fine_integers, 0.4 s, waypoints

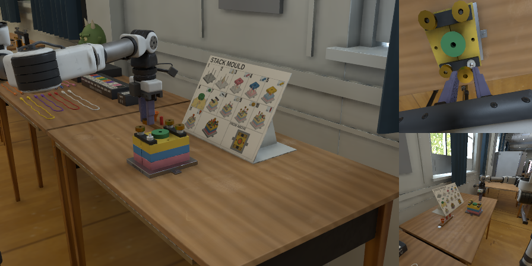R 658 -79 161, -1 0 -100, 35 -94 -1, 28. Base. Camera 482 -1349 564, 24 91 -33, 97 -26 -2
65751,-7892,16147,-30855,-5641,94,2792,0,0,0

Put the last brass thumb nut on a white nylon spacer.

67140,-9043,15173,-30735,-6595,-66,22,11,4,0
